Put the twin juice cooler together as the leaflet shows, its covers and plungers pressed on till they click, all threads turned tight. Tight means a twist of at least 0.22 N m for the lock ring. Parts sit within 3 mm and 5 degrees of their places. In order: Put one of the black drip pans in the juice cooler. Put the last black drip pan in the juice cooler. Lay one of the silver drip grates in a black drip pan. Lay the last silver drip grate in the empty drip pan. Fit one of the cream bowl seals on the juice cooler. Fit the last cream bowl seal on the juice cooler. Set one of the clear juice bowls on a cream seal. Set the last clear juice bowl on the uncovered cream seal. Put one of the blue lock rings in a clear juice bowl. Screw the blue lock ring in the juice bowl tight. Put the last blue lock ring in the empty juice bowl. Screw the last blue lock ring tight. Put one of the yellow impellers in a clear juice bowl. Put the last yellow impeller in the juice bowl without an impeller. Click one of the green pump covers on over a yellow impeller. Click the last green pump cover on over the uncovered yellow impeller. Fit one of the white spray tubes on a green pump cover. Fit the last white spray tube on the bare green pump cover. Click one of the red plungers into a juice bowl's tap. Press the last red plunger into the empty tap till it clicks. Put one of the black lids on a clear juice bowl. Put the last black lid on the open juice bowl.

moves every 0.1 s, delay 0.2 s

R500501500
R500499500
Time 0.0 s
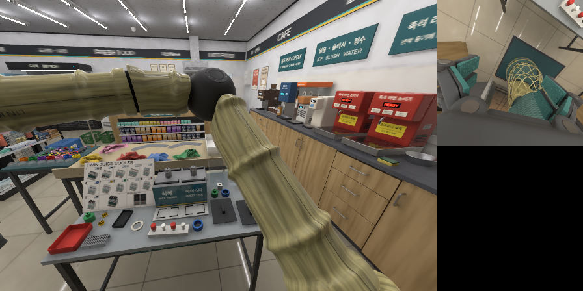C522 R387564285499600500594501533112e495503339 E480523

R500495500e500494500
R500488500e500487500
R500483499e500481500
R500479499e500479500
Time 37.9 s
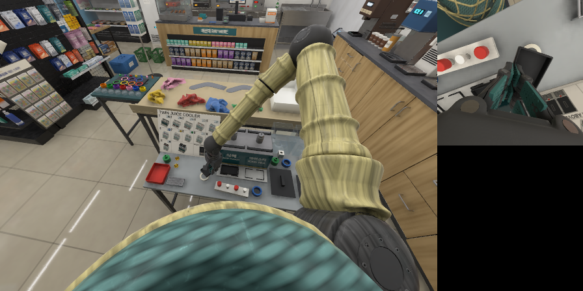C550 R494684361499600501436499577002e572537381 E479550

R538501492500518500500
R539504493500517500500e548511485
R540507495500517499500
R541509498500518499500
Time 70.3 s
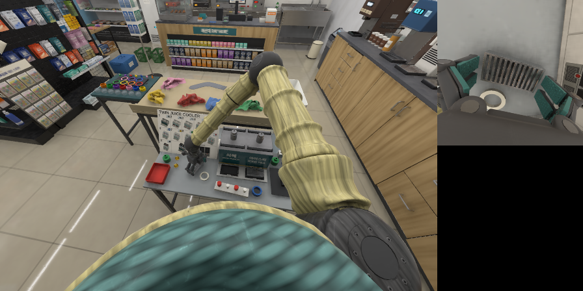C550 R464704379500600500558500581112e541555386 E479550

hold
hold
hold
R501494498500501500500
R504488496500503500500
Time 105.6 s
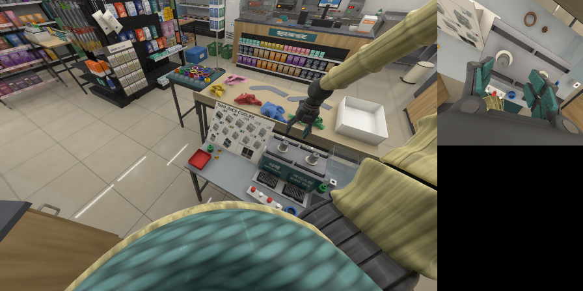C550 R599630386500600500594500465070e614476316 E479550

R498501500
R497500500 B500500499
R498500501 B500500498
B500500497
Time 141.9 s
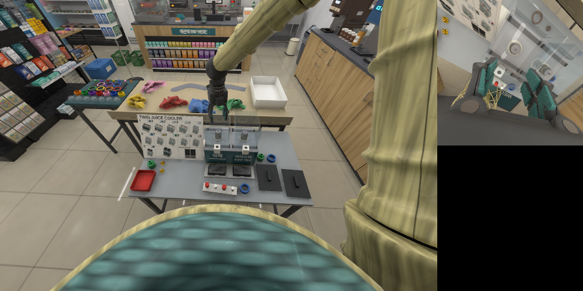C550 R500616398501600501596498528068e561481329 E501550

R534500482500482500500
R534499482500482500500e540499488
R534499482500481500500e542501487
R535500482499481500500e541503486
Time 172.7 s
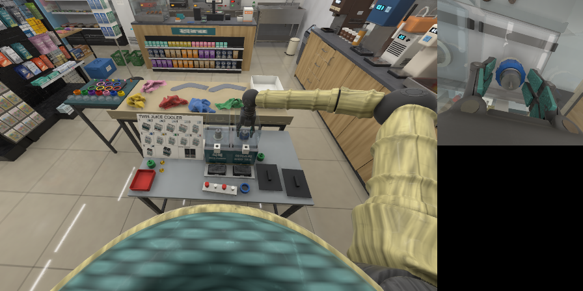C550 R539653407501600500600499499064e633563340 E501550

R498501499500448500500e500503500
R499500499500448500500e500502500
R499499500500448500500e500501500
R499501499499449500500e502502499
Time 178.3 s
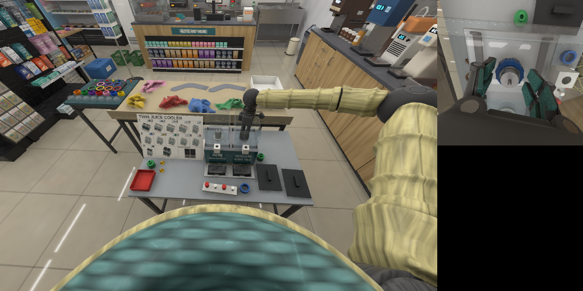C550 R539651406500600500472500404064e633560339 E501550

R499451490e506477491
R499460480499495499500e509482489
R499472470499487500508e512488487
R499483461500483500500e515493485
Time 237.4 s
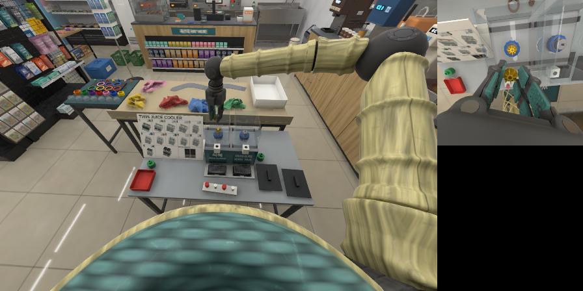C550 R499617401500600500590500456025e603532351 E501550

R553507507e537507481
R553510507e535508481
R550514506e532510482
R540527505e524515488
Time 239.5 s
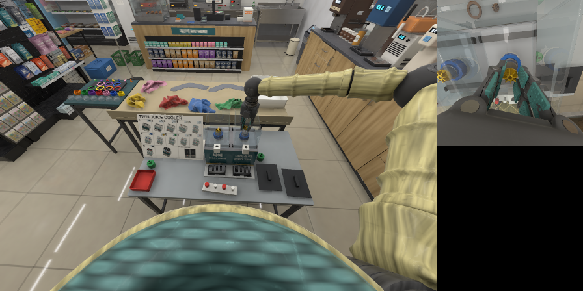C550 R539639406500600500590500456025e631546338 E501550

R499509501
R499511501
R499510500
R499510499
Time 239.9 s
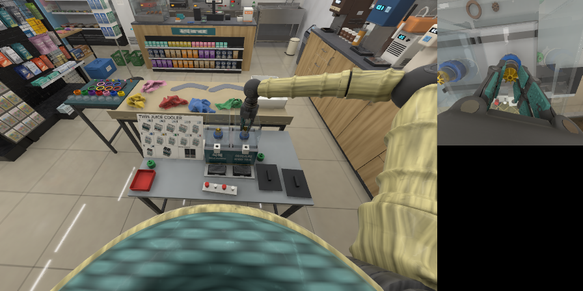C550 R538641406500600500590500456025e631546339 E501550

R500509500
R499508500
hold
hold
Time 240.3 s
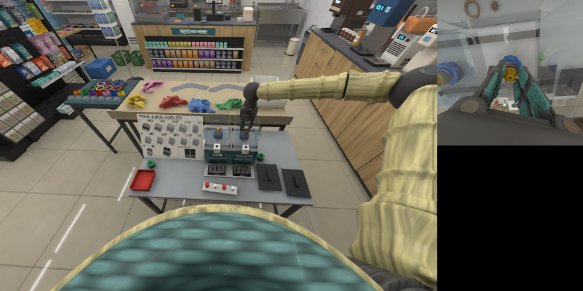C550 R538645407500600500590500456025e630548340 E501550

hold
R499507500e502507500
R499511500
R499513500
R499513500
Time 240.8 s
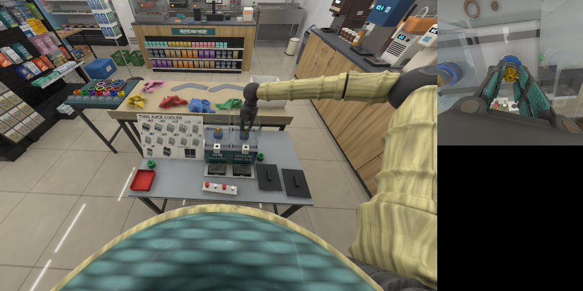C550 R538645407500600500590500456025e631548340 E501550

R499513499
hold
R499510499
R499507499
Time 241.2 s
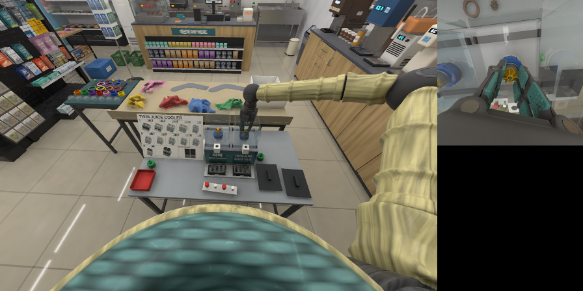C549 R539646407500600500590500456025e630549341 E501550

R499504500
R499502500
hold
hold
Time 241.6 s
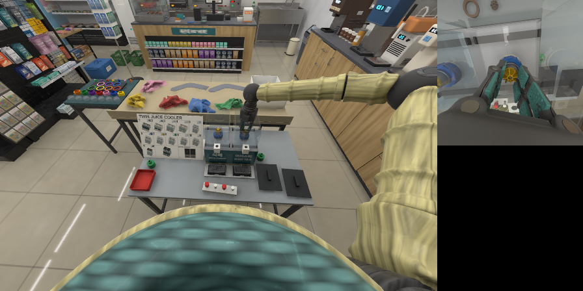C550 R539646406500600500590500456025e630549340 E501550

R499501500500500500512
hold
hold
hold
R499496499
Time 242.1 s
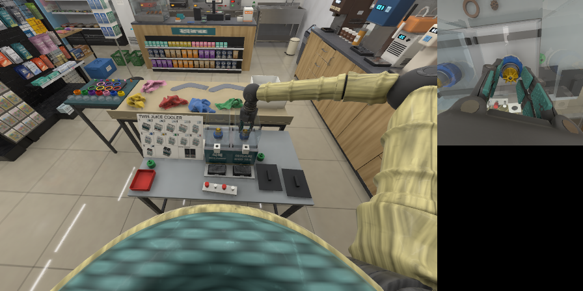C550 R538646406500600500590500456038e630548340 E501550

R499487499e503496497
R500473500e504491495
R500459500e503482493
R504454499500498500500e507479489
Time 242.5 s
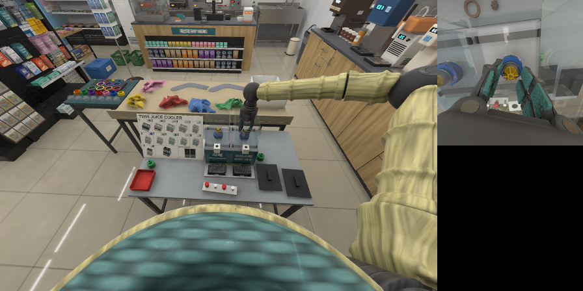C550 R538644406500600500590500456038e631548339 E501550

R513457497500495500500e512482485
R526468493500492500500e521490479
R539480490500487500500e530499473
R547491488499484500500e534503469
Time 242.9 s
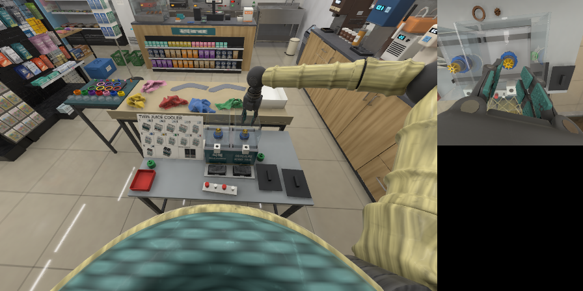C550 R541625406500600501591500459038e635540334 E501550

R548499488499484500500e533507469
R542512489499485500500e528513474
R534528491500486499500e521516481
R524542494500490499500e513518490
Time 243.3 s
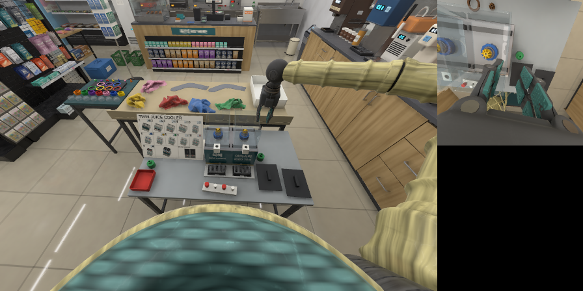C550 R560619401499600500598501480038e648541321 E501550

R513549497e506520499
R504551499e500520506
R501553499e497521509
R499553499e496522510
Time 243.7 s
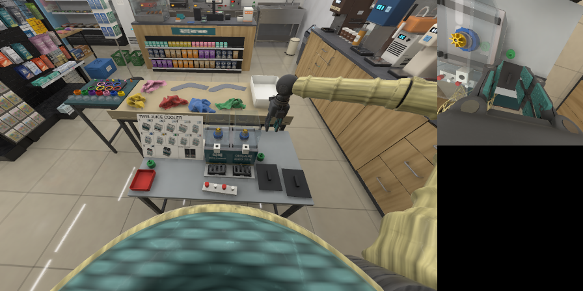C550 R571635398500600500600500494038e654549316 E501550

R499553499e495520510
R500553499e493521511
R500552499e494524510
R499546500e493520510
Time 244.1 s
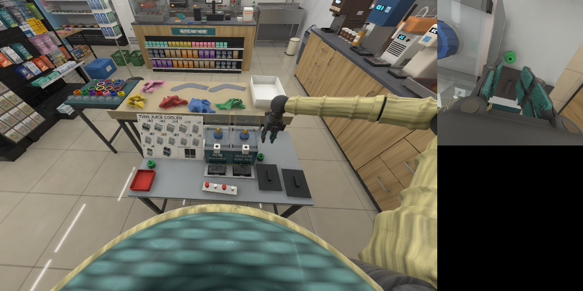C550 R571659398500600500600500494038e653558321 E501550

R499536500e495515507
R500522499
R500508500
R499502499
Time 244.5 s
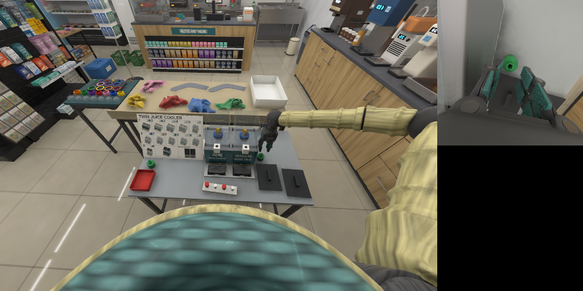C550 R571679398500600500600500494038e650567325 E501550

hold
hold
hold
hold
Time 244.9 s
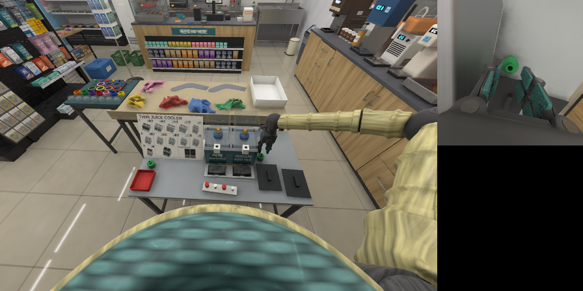C550 R571681398500600500600500494038e650568325 E501550

hold
R500508500
R500517499
R500526498
R500531499e495515506
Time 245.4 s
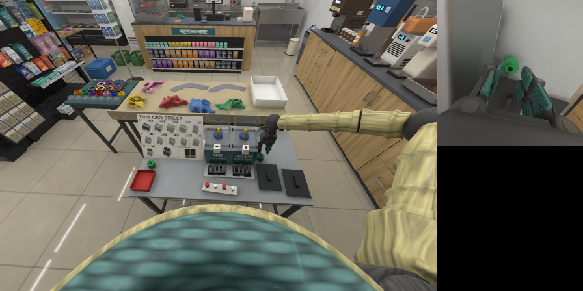C550 R572684398500600500600500494038e649568325 E501550

R500525499e496514504
R500515499
R499506500
hold
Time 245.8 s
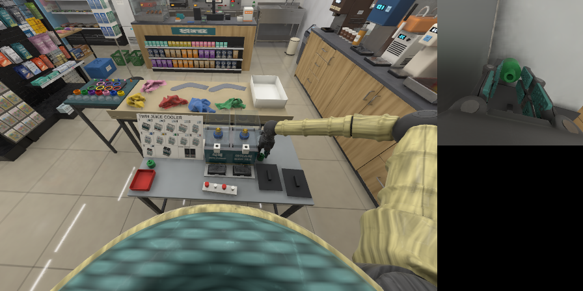C550 R572694397500600500600500494038e647573327 E501550

hold
R500500500500500500471
hold
hold
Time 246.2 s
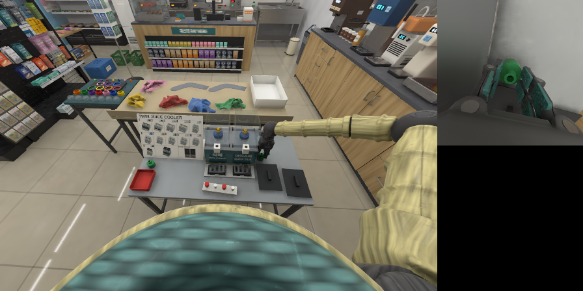C550 R572695397500600500600500494037e647573328 E501550

hold
hold
hold
R499491500
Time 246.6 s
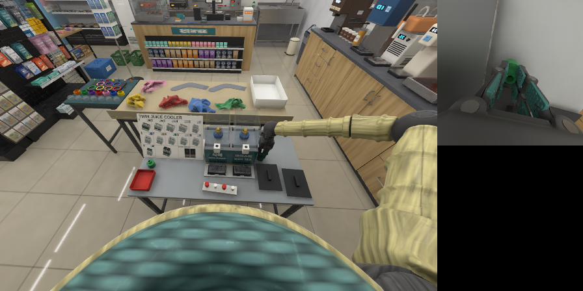C550 R572694397500600500600500494017e647573328 E501550

R499480500e504492496
R499465500
R500455500e510479489
R500449500e510478488
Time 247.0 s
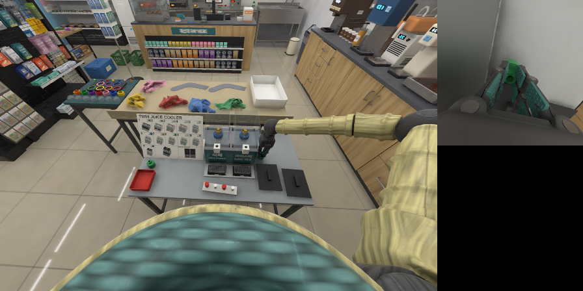C550 R571689397500600500600500494017e648572327 E501550

R500449500e508477489
R499448500e506476490
R499448500e506479490
R499448500e505478490
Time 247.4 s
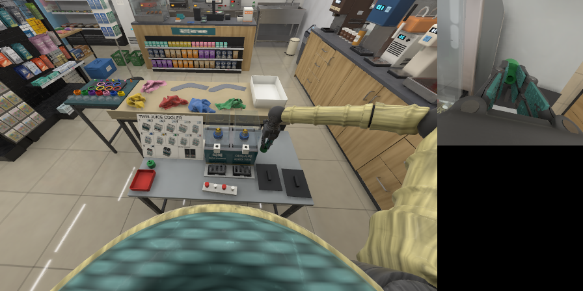C550 R572667397500600501600500494017e652562322 E501550

R500449501e504479491
R499448501e503481492
R498448501e501479493
R495449501e499480495
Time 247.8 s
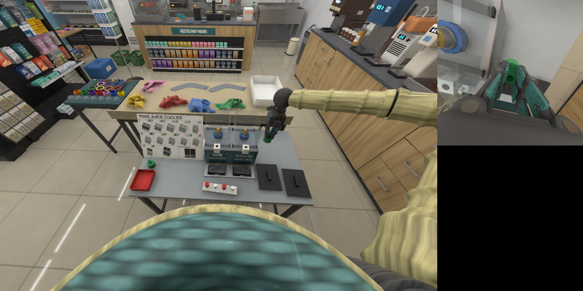C550 R572644397500600500600500494017e655553317 E501550

R490451502e495479499
R481455505e488479507
R471460508e482482515
R461472511e474482523
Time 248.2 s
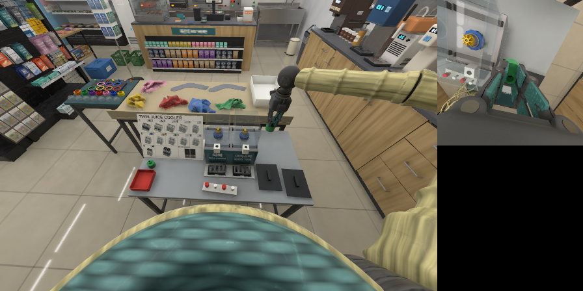C550 R569621398500600500600500494017e654544315 E501550

R454485512e469486528
R453501512e468494530
R456514511e470502529
R467531508e477510524
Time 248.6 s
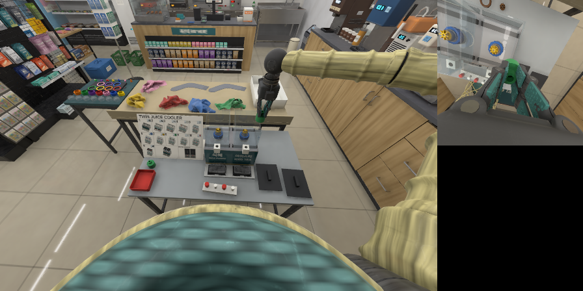C550 R551611403500600500600500494017e644536324 E501550

R479542506e485516518
R490540503e493516511
R496530500e496513507
R499516499
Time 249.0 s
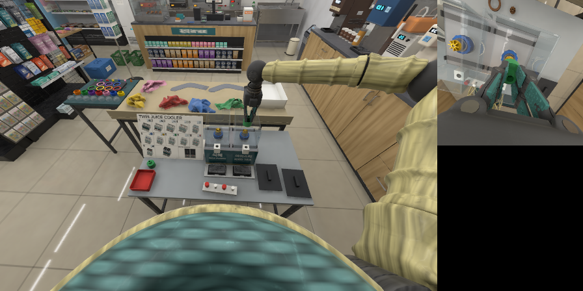C550 R539624406500600500600500494017e633540335 E501550

hold
R501501500
hold
hold
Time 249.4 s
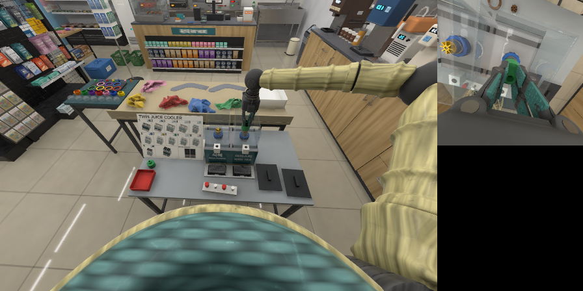C550 R538630406500600500600500494017e632543337 E501550

hold
R499500499
hold
hold
hold
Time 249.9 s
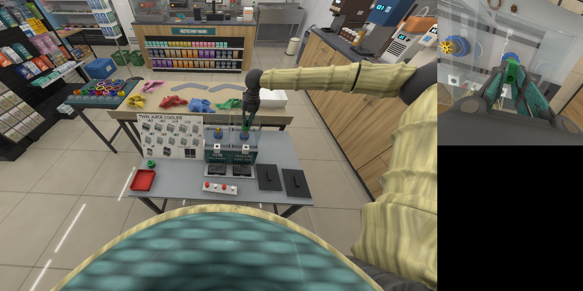C550 R538630406500600500600500494017e632543337 E501550

R500509500
R500516500
R500517500
R500513499e500508502
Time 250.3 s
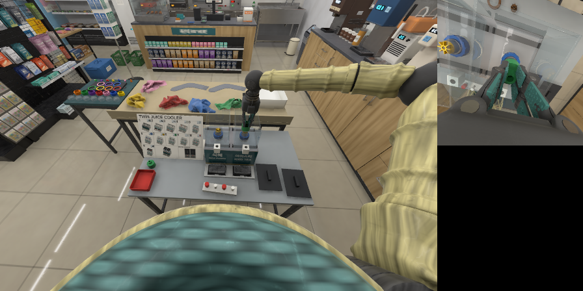C550 R538633406500600500600500494017e632544337 E501550

R500512499
R500512499
R499513500
R499513500
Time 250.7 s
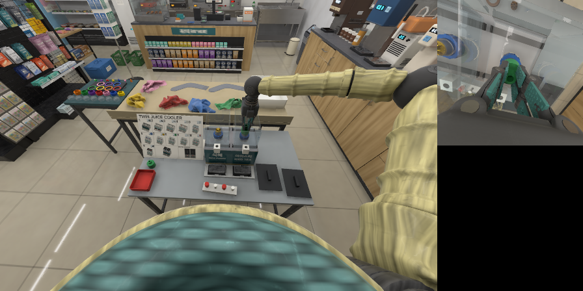C550 R539638406500600500600500494017e632547338 E501550

R499513499
R499516499e499509503
R499517499e500510502
hold
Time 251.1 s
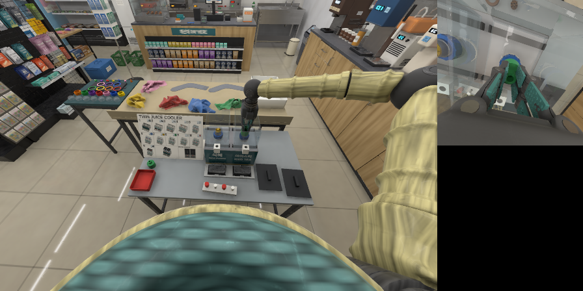C549 R539641407500600501600500494017e631548339 E501550

R498517499
hold
R498516499
R498512499
R498508499
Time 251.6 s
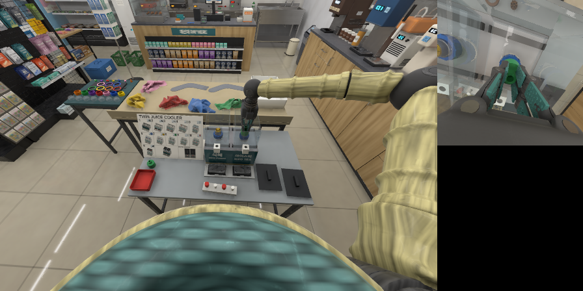C549 R538641407500600501600500494017e631548340 E501550

R498503499
R499499499
R499498499
hold
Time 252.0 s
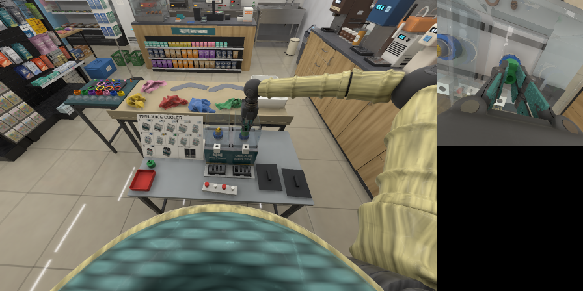C550 R538641406500600501600500494017e631547338 E501550

hold
R498498499499500500517
hold
hold
R500500500500500500500
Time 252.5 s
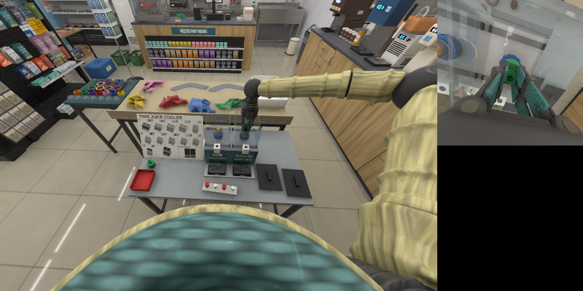C550 R538640406500600500600500494023e631547338 E501550

R500495500
R500486500e503496497
R496472499e501491497
R490460498e496482498
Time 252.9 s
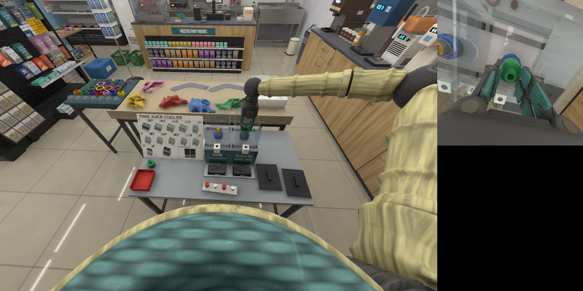C550 R538638406500600500600500494034e631546338 E501550

R479457497e489479502
R466463495e480480508
R467477496e482491510
R483490498e494508507
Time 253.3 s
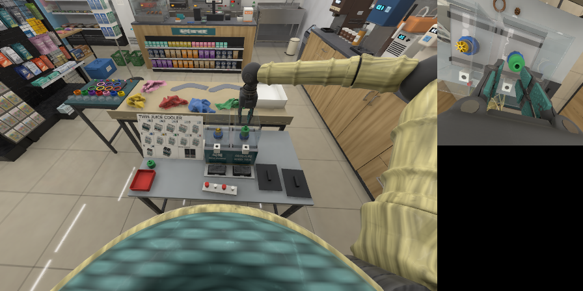C550 R532622405500600500600500494034e630540338 E501550

Re504521504
R502502500e506524503
Re505524503
Re505523502
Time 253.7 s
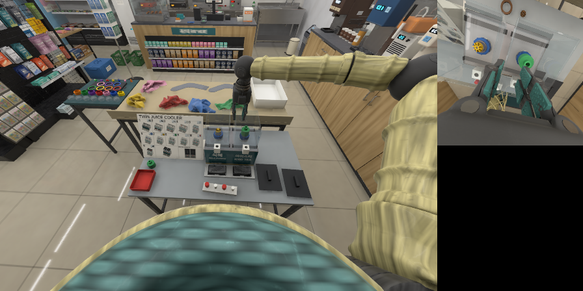C550 R526617404500600500600500494034e626542341 E501550

Re504524502
R488500498500500500504e496517506
R467499495e479506515
R450498493e466498521
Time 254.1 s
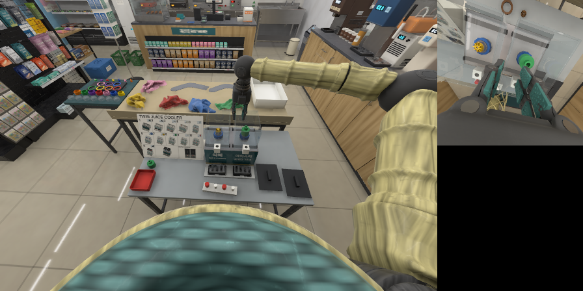C550 R525617404500600500600500494034e628552342 E501550

R443498491e461496522
R445499491e459495521
R448501492e460497519
R447503492e458499518
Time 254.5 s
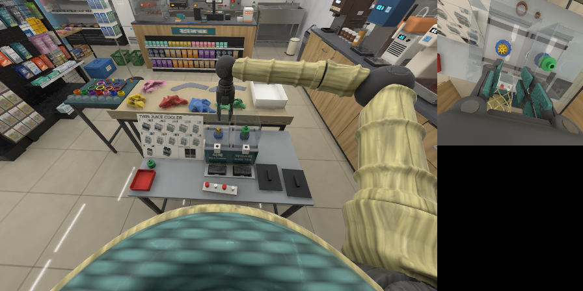C550 R504616401500600500600500494038e616552350 E501550

R446505491e456501517
R446507491e457502515
R447511491e456505514
R449515492e454508513
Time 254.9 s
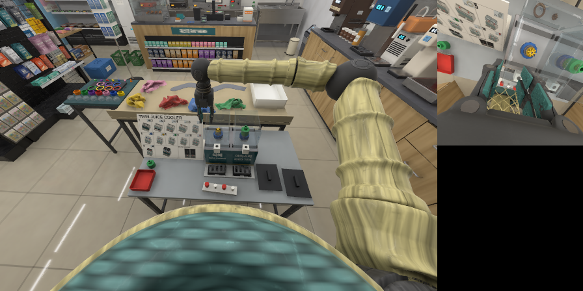C550 R481617397501600500600499494038e597552358 E501550

R450519493e455511511
R451523493e455512509
R453525493e457513507
R455528492e459515505
